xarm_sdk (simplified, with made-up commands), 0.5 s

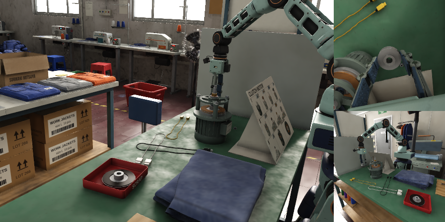R 560 -268 157, 1 0 -100, -1 -100 0, 57. Base. Camera 64 1067 520, 48 -82 -31, -86 -51 5
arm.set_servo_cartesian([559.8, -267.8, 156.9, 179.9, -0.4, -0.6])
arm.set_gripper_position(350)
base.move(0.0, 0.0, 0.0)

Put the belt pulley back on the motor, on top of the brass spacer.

arm.set_servo_cartesian([543.1, -216.2, 265.9, 180.1, -0.1, -0.6])
arm.set_gripper_position(293)
base.move(0.0, 0.2, 0.0)
